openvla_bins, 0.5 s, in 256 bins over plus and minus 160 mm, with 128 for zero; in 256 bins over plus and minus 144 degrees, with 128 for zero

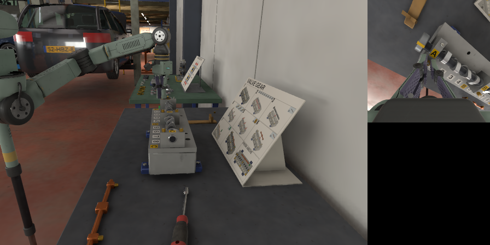R -95 -124 1083, -1 95 33, 64 26 -72, 6. Base. Camera 418, 2 -94 -33

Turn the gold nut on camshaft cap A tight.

128 128 128 128 135 130 1 128 128 128
